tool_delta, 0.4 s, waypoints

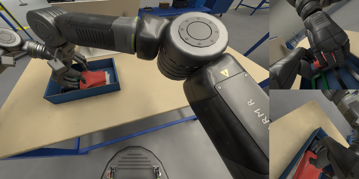R -241 307 246, 21 96 20, -92 27 -28, 26, tips 15 26 124, 21 67 125, 4 67 125, -12 67 121, -28 69 109. L -261 308 329, 36 93 1, -90 35 -27, 26, tips 15 -26 124, 21 -67 125, 4 -67 125, -13 -67 122, -28 -69 109. Base. Head 0 39. Camera 372, 0 82 57, 100 0 0

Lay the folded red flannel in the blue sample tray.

R495484461500501500504t500498500i500502500m500502500r500503500l500503500 L501499484497498494500t500499500i500500500m500499500r500500500l500500500 B500500500
